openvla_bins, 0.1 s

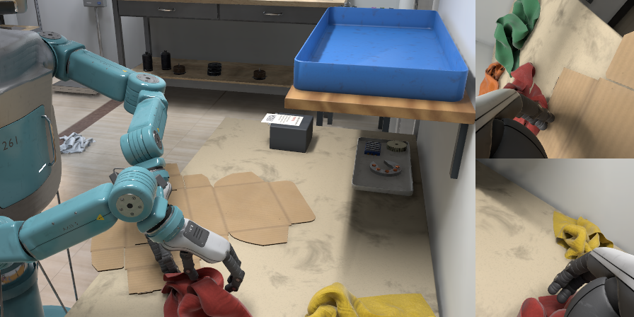R -45 209 882, 5 78 63, 97 12 -23, 52, tips 15 13 124, 21 80 125, 4 80 126. L -130 188 1000, 35 80 49, -6 -50 86, 96, tips 15 12 123, 21 -106 124, 4 -106 126. Base. Camera 621, -1 -90 -43

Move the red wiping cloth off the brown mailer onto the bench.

128 120 127 128 128 128 140 128 128 128 128 128 128 128 128 128 128 128 128 128 128 128 255 128 128 128 128 128 128 128 128 128 128 128 128
